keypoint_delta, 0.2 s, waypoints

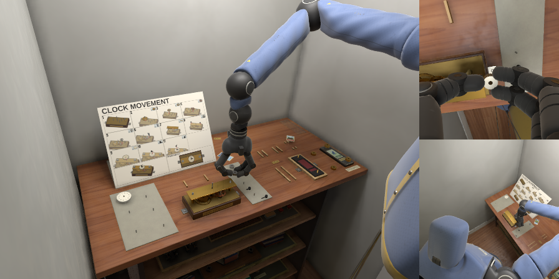R 120 681 852, 0 100 0, 97 0 24, 9, tips 0 -18 158, 15 14 160, -15 14 160. Base. Camera 1630, 2 53 85, 100 -4 0

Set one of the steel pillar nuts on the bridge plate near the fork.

R482492468510500499490500501t500504498i500497498m500497498
